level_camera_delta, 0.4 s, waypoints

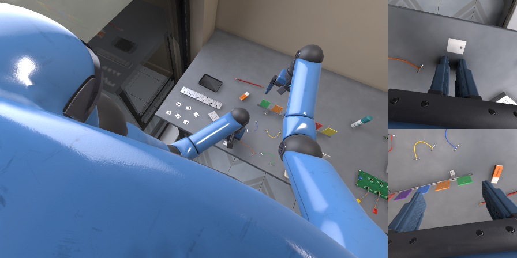R 368 672 440, 0 100 0, -84 0 54, 94. L 176 854 317, 0 100 0, -87 0 48, 15. Camera 866, 0 92 39, 100 0 0

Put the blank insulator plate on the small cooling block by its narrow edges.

R500500500 L490501482500500500500
